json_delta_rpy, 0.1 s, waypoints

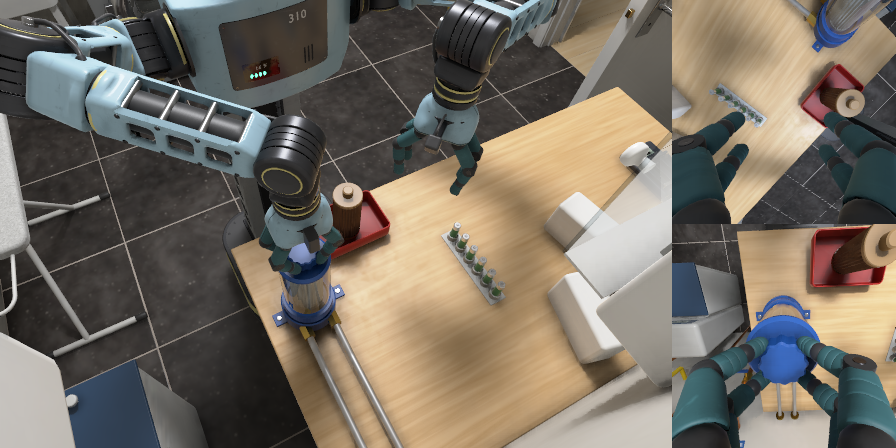R 482 -130 217, 0 1 -100, 5 100 1, 25, tips 18 -22 130, 19 19 130, -19 19 130, -19 -20 130. L 461 102 253, 9 -12 -99, -80 -60 0, 74, tips 19 45 131, 19 -45 131, -19 -45 131, -19 45 131. Base. Camera 786 -240 830, -45 25 -86, 47 88 1

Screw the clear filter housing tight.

{"right": {"position": {"x": -0.1, "y": -1.3, "z": 1.0}, "rotation": {"roll": 0.0, "pitch": 0.1, "yaw": -0.5}, "grip": 0.10, "thumb": {"thumb_x": -0.5, "thumb_y": 6.0, "thumb_z": -2.0}, "index": {"index_x": 0.0, "index_y": -10.0, "index_z": -4.5}, "middle": {"middle_x": 0.0, "middle_y": -10.0, "middle_z": -4.5}, "ring": {"ring_x": 0.0, "ring_y": 10.5, "ring_z": -4.0}}, "left": {"position": {"x": -0.1, "y": -0.7, "z": 0.1}, "rotation": {"roll": 0.7, "pitch": 0.4, "yaw": 0.0}, "thumb": {"thumb_x": 0.0, "thumb_y": 0.2, "thumb_z": 0.0}, "index": {"index_x": 0.0, "index_y": -0.2, "index_z": -0.2}, "middle": {"middle_x": 0.0, "middle_y": -0.4, "middle_z": -0.3}, "ring": {"ring_x": 0.0, "ring_y": -0.3, "ring_z": 0.0}}, "base": {"forward": 0.0, "left": -0.2, "turn_left": 0.0}}
